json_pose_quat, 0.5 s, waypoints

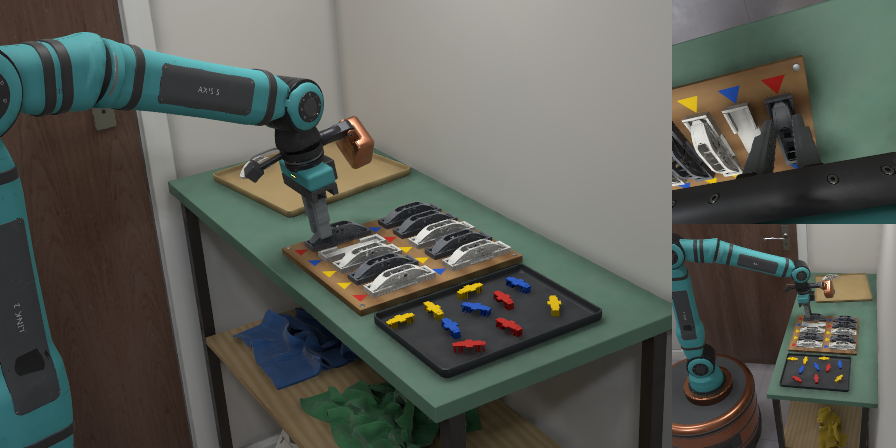R 588 183 45, 14 1 -99, -4 100 0, 20. Camera -30 -1305 761, 36 84 -40, 90 -43 -9
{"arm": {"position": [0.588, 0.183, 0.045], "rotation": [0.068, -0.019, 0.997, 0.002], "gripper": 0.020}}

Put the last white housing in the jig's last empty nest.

{"arm": {"position": [0.589, 0.184, 0.039], "rotation": [0.068, -0.019, 0.998, 0.001], "gripper": 0.031}}
